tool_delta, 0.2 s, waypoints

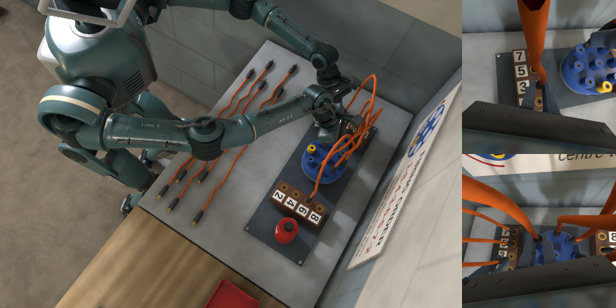R 354 987 500, 55 81 -18, -31 0 -95, 14. L 363 1043 618, 35 81 -47, -80 0 -60, 15. Base. Camera 1139, 3 90 42, 100 -3 0

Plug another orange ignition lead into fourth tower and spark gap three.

R501501506500500500486 L501500505500500500486 B500500500
